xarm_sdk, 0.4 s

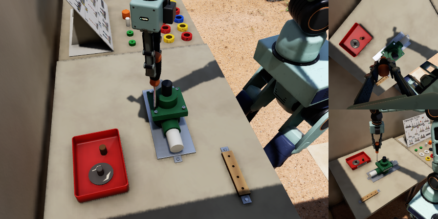R 526 -4 276, 0 -1 -100, -63 -78 1, 28. Base. Camera 726 516 717, -27 -62 -74, -92 40 1
arm.set_servo_cartesian([526.1, -4.3, 275.6, 179.6, 0.0, -39.1])
arm.set_gripper_position(175)
base.move(0.0, 0.0, 0.0)

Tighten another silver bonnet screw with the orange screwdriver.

arm.set_servo_cartesian([525.8, -2.0, 275.9, 180.1, 0.3, 12.6])
arm.set_gripper_position(0)
